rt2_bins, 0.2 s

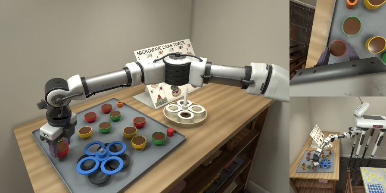R 751 528 47, 23 12 -97, 51 -86 1, 51. Base. Camera 179 615 482, 69 -56 -46, -65 -76 -4

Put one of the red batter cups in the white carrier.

0 122 107 148 128 128 130 147 128 128 128
